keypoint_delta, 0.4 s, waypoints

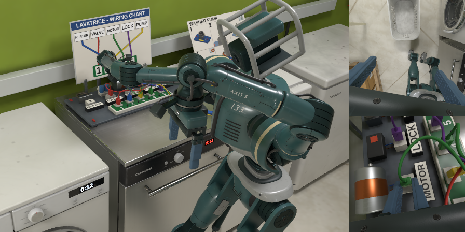R -141 1014 1878, 46 80 38, 64 0 -77, 19. L 70 635 877, 0 100 0, -39 0 92, 110. Base. Camera 1081, 4 53 85, 100 -8 0

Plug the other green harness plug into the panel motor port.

R500498500493500508507500491 L500500500 B500500500
